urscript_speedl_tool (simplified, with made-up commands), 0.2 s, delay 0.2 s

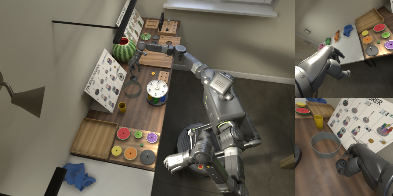R -136 1225 1080, 14 94 -29, -90 0 -43, 29, tips 15 16 125, 15 77 126, 6 43 74, -10 41 65, -22 40 59. L 100 995 261, 0 100 0, 99 0 12, 33, tips 15 -13 125, 15 -80 126, 6 -43 74, -10 -41 66, -22 -39 59. Base. Camera 1314, -2 83 55, 100 3 0

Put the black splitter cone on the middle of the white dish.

right: speedl(in_tool([-0.018, 0.007, 0.036, -0.02, 0.03, 0.00]), a=5)
right: rq_move(178)
right: set_thumb([0.000, 0.000, 0.000])
right: set_index([0.000, 0.000, 0.000])
right: set_middle([0.000, 0.000, 0.000])
right: set_ring([0.000, 0.000, 0.000])
right: set_little([0.000, 0.000, 0.000])
left: speedl(in_tool([0.000, 0.000, 0.000, 0.00, 0.00, 0.00]), a=5)
left: rq_move(166)
left: set_thumb([0.000, 0.000, 0.000])
left: set_index([0.000, 0.000, 0.000])
left: set_middle([0.000, 0.000, 0.000])
left: set_ring([0.000, 0.000, 0.000])
left: set_little([0.000, 0.000, 0.000])
set_base([0.000, 0.000, 0.00])
